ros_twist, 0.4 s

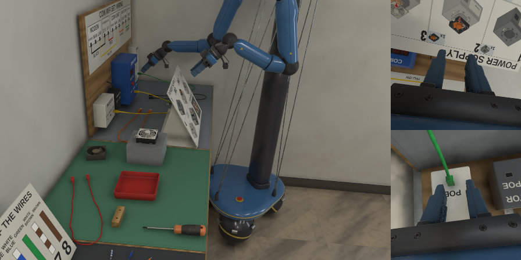R 549 -531 109, 65 -23 -73, 33 94 0, 34. L 427 121 298, 68 -18 -71, 26 96 0, 34. Base. Camera 954 1628 805, -31 -83 -46, -95 31 6

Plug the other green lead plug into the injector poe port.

right_twist: {linear: {x: -0.065, y: 0.170, z: 0.003}, angular: {x: -0.01, y: 0.01, z: 0.65}}
right_gripper: {position: 0.034}
left_twist: {linear: {x: 0.000, y: 0.000, z: 0.000}, angular: {x: 0.00, y: 0.00, z: 0.00}}
left_gripper: {position: 0.034}
cmd_vel: {linear: {x: 0.000, y: 0.000}, angular: {z: 0.000}}
